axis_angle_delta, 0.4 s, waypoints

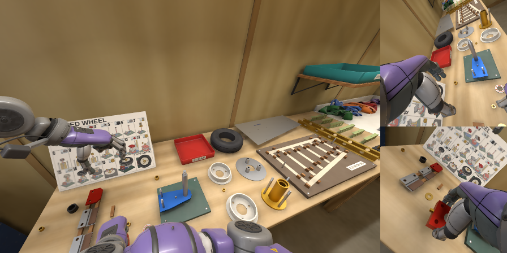R 273 209 887, 0 0 -100, 86 50 0, 59, tips 15 11 124, 23 85 125, 6 85 125, -10 42 56. L 424 264 1067, 0 0 -100, -71 71 0, 69, tips 15 -4 124, 24 -89 125, 7 -89 126, -10 -40 66. Base. Head 1 33. Camera 160 2 1373, 84 2 -54, 2 -100 0

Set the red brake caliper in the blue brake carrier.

right position: 5.8 -4.3 6.8; rotation: 0.02 0.08 -1.00 4.2; gripper: 4.4; thumb: 0.1 2.3 -0.3; index: -0.1 -1.1 -0.1; middle: -0.1 -1.2 -0.2; ring: 0.0 0.0 0.0
left position: 0.0 0.0 0.0; gripper: 6.9; thumb: 0.0 0.0 0.0; index: 0.0 0.0 0.0; middle: 0.0 0.0 0.0; ring: 0.0 0.0 0.0
base: 0.0 0.0 0.0
head: 0.1 -0.1
